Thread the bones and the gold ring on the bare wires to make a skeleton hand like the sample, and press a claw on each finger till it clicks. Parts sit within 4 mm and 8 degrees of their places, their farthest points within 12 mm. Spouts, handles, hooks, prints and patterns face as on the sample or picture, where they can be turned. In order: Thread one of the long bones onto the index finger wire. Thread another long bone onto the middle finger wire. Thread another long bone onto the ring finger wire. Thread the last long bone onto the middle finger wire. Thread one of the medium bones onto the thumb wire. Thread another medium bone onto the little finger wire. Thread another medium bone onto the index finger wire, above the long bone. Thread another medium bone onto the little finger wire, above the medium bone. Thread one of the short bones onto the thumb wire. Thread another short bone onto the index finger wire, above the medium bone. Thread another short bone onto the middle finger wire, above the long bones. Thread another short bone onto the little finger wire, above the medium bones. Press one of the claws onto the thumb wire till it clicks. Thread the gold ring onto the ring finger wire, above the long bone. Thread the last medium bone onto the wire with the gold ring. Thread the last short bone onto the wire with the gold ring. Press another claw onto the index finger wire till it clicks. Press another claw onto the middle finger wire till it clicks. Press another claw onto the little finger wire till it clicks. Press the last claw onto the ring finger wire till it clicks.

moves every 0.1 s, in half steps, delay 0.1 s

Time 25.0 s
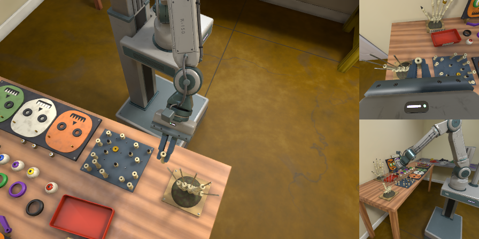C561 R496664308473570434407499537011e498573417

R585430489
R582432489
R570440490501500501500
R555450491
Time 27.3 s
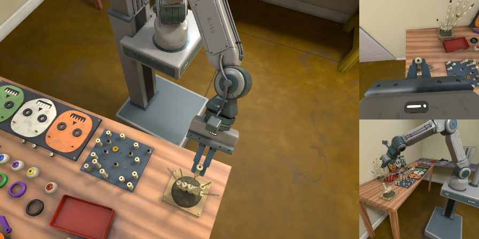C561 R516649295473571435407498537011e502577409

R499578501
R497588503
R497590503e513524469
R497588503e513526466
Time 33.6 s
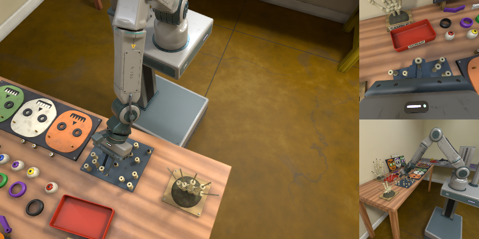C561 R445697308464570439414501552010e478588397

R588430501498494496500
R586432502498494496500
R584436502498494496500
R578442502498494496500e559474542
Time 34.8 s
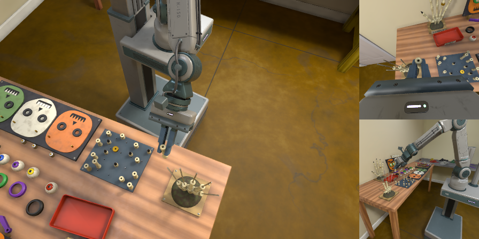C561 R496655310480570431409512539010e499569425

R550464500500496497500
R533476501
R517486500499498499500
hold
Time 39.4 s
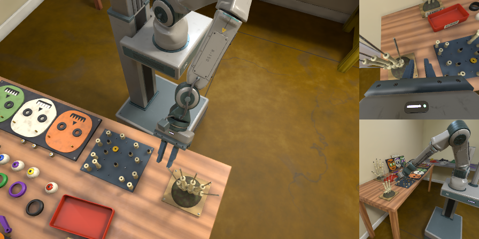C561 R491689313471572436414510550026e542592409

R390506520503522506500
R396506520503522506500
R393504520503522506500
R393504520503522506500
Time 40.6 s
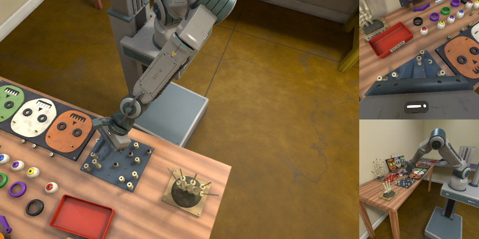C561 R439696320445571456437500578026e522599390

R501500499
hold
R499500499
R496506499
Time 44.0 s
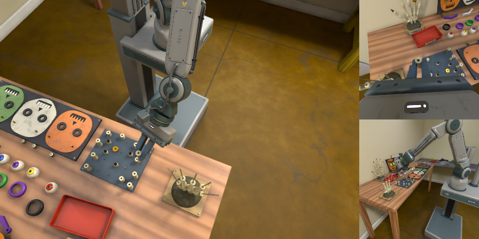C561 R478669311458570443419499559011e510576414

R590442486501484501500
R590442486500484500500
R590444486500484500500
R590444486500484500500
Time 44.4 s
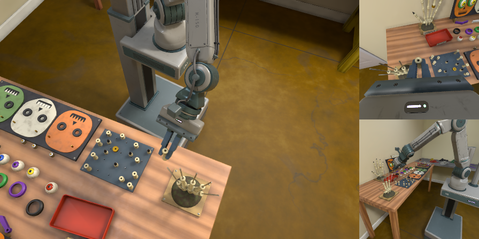C561 R497657308464570439413498549011e509573420

R586446488500486500500
R573454490500488500500
R558462491501490501500
R538474495500492500500
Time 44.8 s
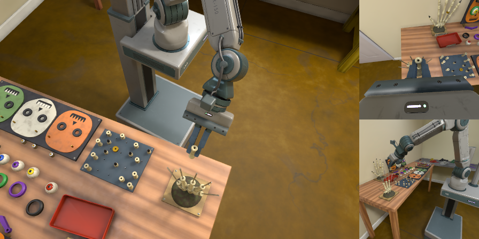C561 R515646306470570436408498540011e511572422

R525486496
R510494498500498500500
R504498498
hold
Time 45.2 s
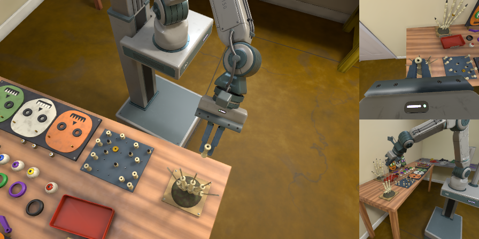C561 R521642306472570435407497537011e511572422

hold
hold
R494500489
R488500475
R482502455
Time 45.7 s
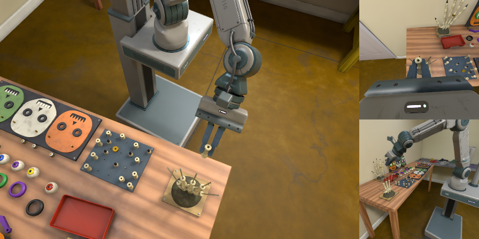C561 R521642305472570435407497537011e511572422

R479506447
R483514459
R490522479499500499500
R496524493
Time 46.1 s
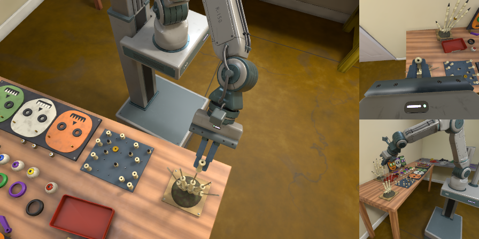C561 R517644296472571435407497537011e511576414

R499524499
R499536501
R499554501
R497574497
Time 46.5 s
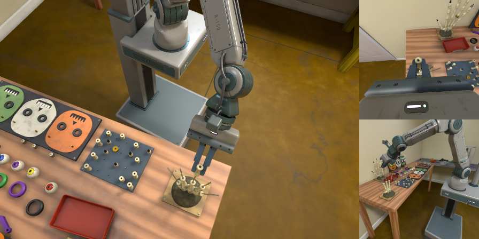C561 R516649295473571435407498537011e512577412

R497582500
R497576500
R497562500
R499542501
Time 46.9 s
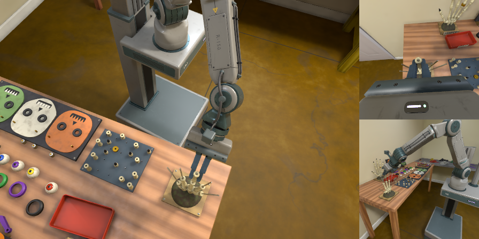C561 R516665295473570434407498537011e517581408

R500526500
R500512500
hold
R500500500
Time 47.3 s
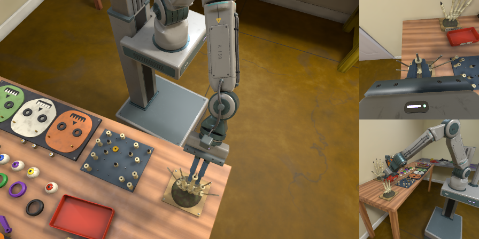C561 R515671295473570435407498537011e520583406

hold
R500500500500500500510
R500500500500500500506
hold
hold
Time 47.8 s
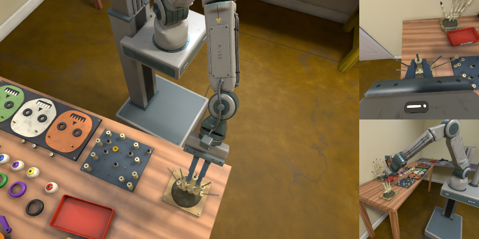C561 R515671295473571435407498537017e520583406

R500500503
R503500511
R509500525
R511500549
R503504569500500500510
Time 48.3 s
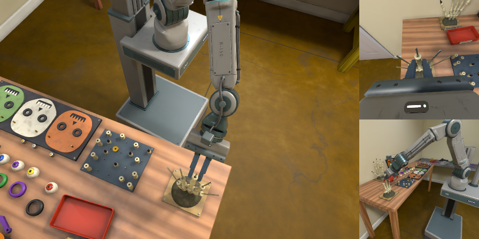C561 R517672299473571435407498537017e520582408

R471512569
R434520558
R409526549
R409526543500500500500
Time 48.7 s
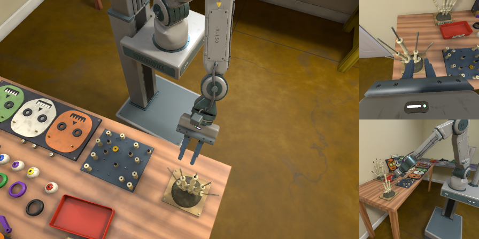C561 R508675312473570434407498537027e522577416

R426522535e524504506
R443518528e484494499
R448516525
R447514524
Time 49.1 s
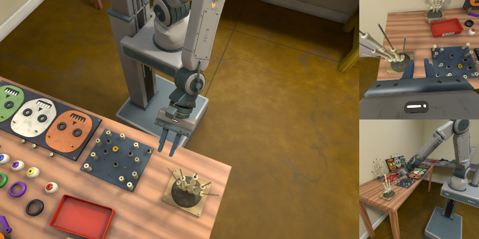C561 R493679319473571435407498537027e523577418

R437518529501500499500
R422522536500500497500
R409526541
R406526544
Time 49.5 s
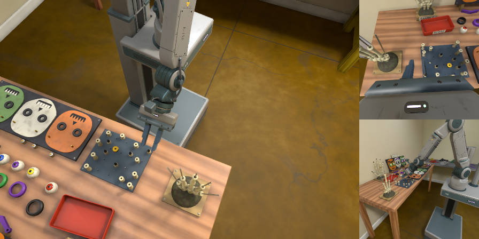C561 R478683325473571435407499537027e506573417

R408526545
R408526545
R418524538
R432520532500500497500
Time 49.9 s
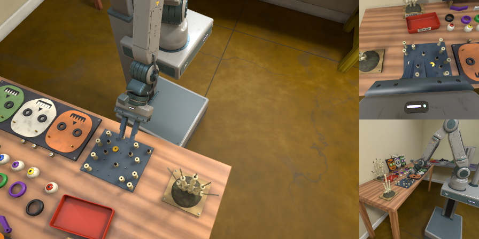C561 R461688333473571434407499537027e488573417

R440518528
R436516530
R434518531
R434520529
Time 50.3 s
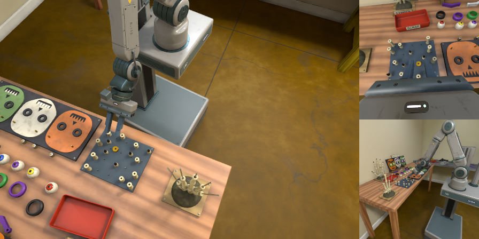C561 R446693340474571435407500537027e469575421

R441530519499500499500
R456538508e404544520
R473534499e431538506
R489522497e460526498
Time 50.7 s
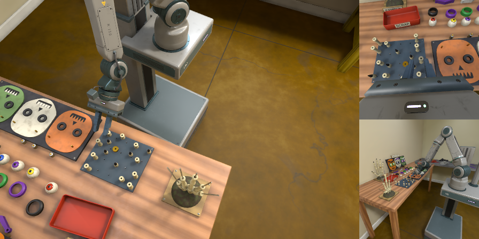C561 R435699343474571434407500537027e449581426

R498510496e484512496
Re496504499
hold
hold
R498506496
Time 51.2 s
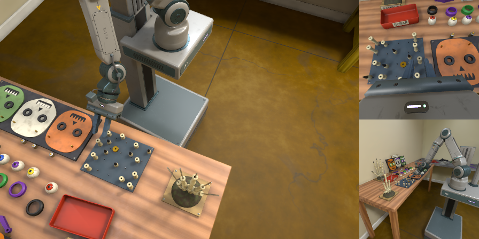C561 R434701342474571434407500537027e443585426

R494514489e481518493
R491522480e467530491
R490524479e463534490
R492520482e469530492
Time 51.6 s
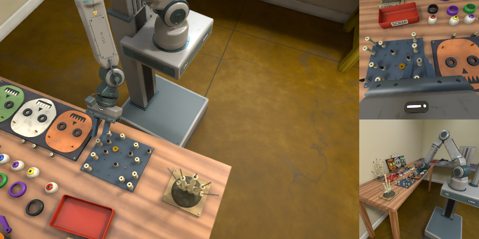C561 R433704340474571434407500537027e440588425

R495514487e479522496
hold
hold
hold
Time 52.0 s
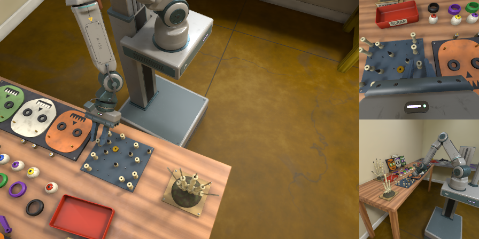C561 R432707337474571434407500537027e435593424

R500500500499500501473
hold
R500500500500500500500
hold
hold
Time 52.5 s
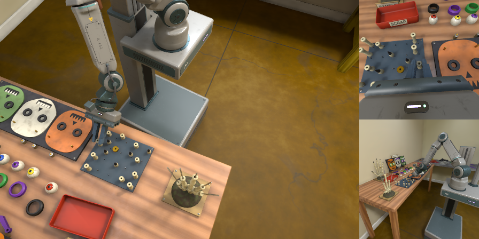C561 R432707337474570434407500537015e435593424

hold
R500488500e499494510
R503472500e505486518
R517452494501500501500e531466513
R534440485502500504500e564450500
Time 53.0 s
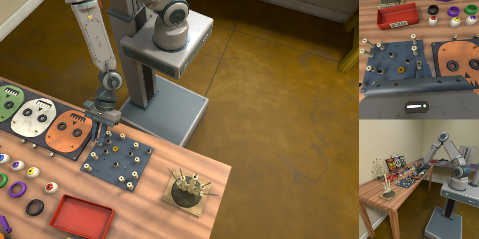C561 R432704337474571434407500537015e436591426

R562452473505500510500e584452472
R583470465506500514500
R597480459507500515500
R598482461507500515500
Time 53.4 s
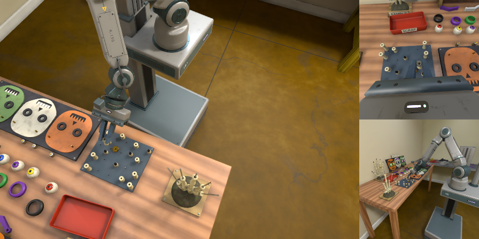C561 R444695333470570436407493537015e451583421

R598482461505500515500
R595484461505500515500
R595482461507500515500
R598482461507500515500
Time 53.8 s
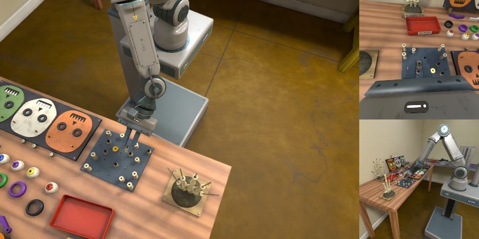C561 R464691324462569438409482536015e467581410

R598482461506500514500e551516455
R595484461506500514500e545522455
R595482461506500514500e548526455
R598482461505500515500e553530453
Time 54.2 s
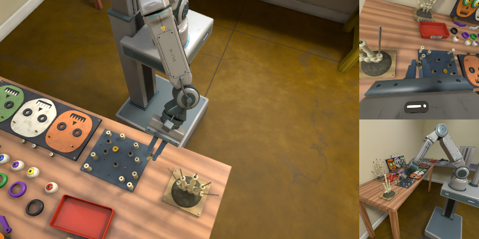C561 R485687316455568442411470535015e479584401

R597482459505500515500e555534453
R595482458506500517500e557538455
R597480459506500517500e561542456
R598480461505500515500e564544459
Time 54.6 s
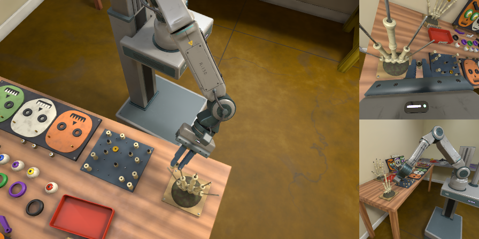C561 R505683308447564445415459534015e491591392

R597482459506500514500e568548463
R595482461506498514500e573552464
R594482462505498515500e576556470
R590482464503500514500e578560472
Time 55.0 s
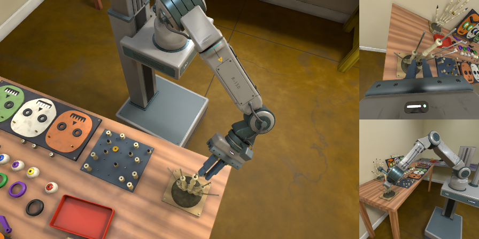C561 R526679300440561448420449531015e505601384

R578486467503500511500
R562488473502500510500
R541490483502498507500
R525494491502498504500
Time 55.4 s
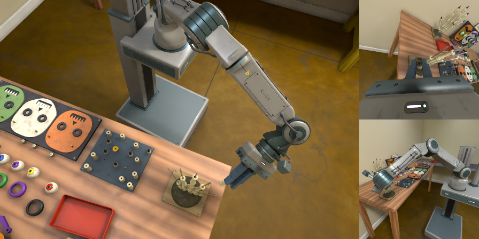C561 R541676294436557450425442530015e520613379

R511496494
hold
hold
hold
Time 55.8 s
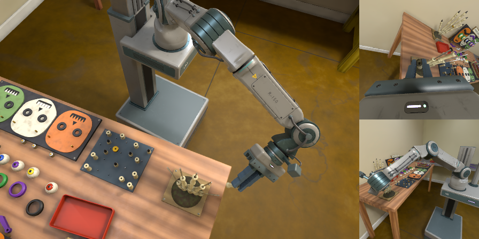C561 R546675292434556449426439529015e524615379

hold
R495500490
R490500479
R484502465
R479502461
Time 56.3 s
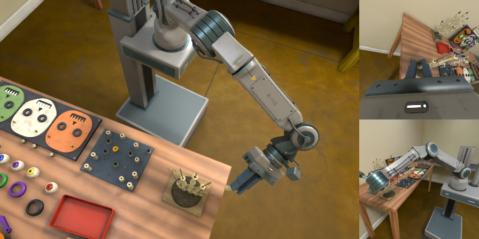C561 R545675289434556450426439529015e524616379

R479510472
R483516489499500501500
R486518500
R487518505e486502495
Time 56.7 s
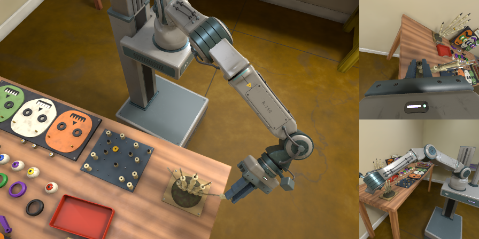C561 R541678285434555449426439529015e523620377

R482522508
R476532511
R469544512
R462552514
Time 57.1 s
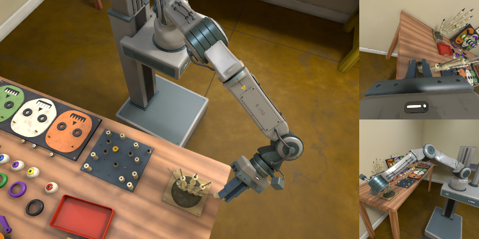C561 R537683286434555449426439529015e520620376

R465550514
R471540511
R480526506
R489516503
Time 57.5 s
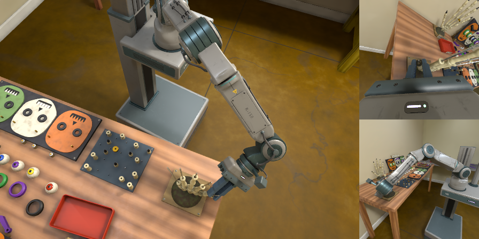C561 R531692289434555449427439529015e516619375

R494508500
R497504500
hold
hold
R499502499501500499510
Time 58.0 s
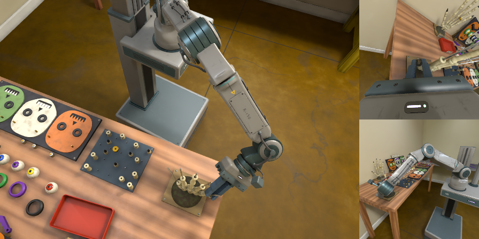C561 R529694289434555449426439529015e515619375

R499502499501500499506
hold
hold
R503498506
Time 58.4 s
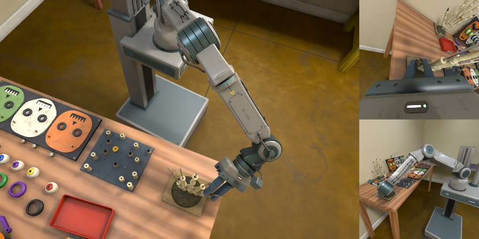C561 R529694289434556450426439529021e515619375

R506498517e496494502
R511498538499500499500e492482506
R510500562
R486500567497500494505
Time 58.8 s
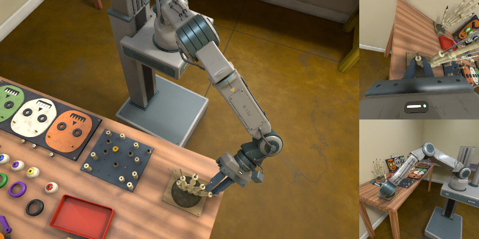C561 R530694294434556449426440529021e514617375

R446500557495500487500
R411502542494502483500
R399502537494502483500e419442530
R402502534494500483500e419448533
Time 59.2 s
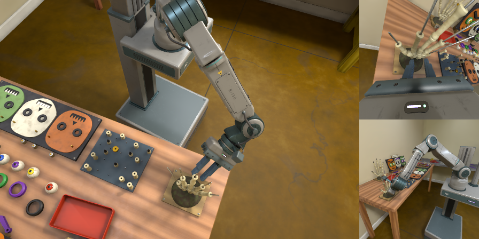C561 R518695306439559447421448532026e505605381

R400500532494500480500e425450539
R400500532494500480500e429454543
R402502531494500483500e433458544
R402502531494500483500e438464546
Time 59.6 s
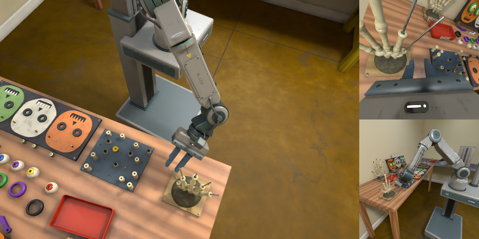C561 R499695311447564444415459533026e489594389

R400502532494500483500e439466547
R400500532492500482500e439470550
R400500532492500482500e441474551
R402500531494500483500e441478551
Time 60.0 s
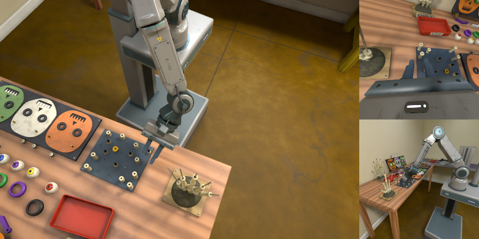C561 R476695318456568441410473535026e476587398

R402500531494500483500e439484550
R400502532494500483500e436488553
R400502532494500483500e434494556
R403500532492500482500e431498556
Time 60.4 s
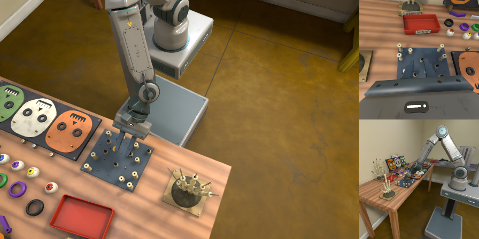C561 R458695324464570438408484536026e463583409

R406500529492500482500e428504558
R417508523494500486500e429516549
R437522512495500490500e434528529
R460528501497500494500e448530508
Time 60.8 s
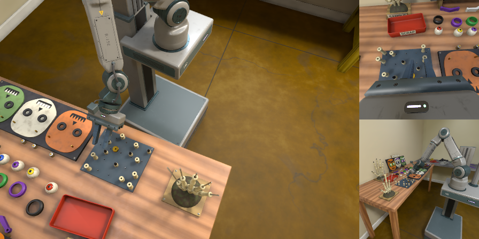C561 R436697330473571435407498536026e448585420

R479526493
R494516494
R500508497500500500500
hold
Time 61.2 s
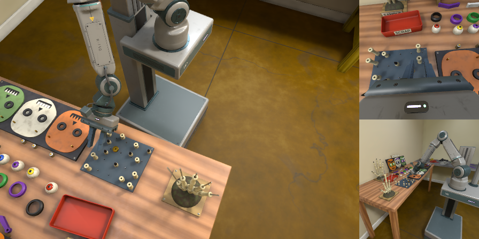C561 R432701329474571434407500536026e441590421

hold
hold
R498506493
R495512487
R494520480
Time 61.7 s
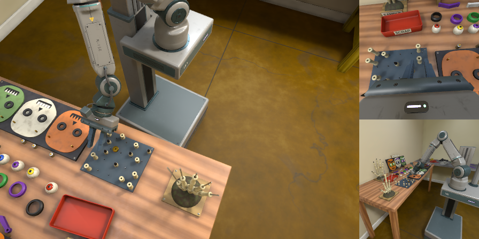C561 R432702329474571434407500536026e440590420

R492524479
R492520482
R495514487
hold
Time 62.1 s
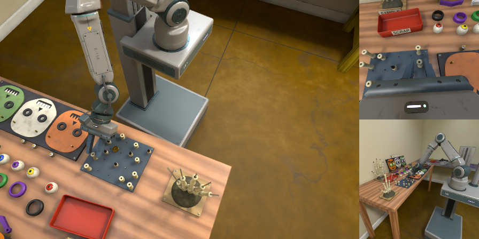C561 R431706325474571434407500536026e438595416

R499502499
hold
R499500501499500499474
hold
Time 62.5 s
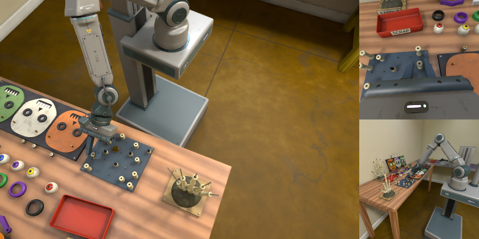C561 R430707324474571434407500536026e437596415

hold
hold
hold
hold
R501488499
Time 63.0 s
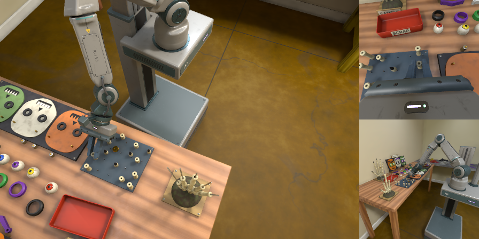C561 R430707324475570434407501536015e437596416

R503472500
R510450498
R524434495500500497500
R549430489498500493500
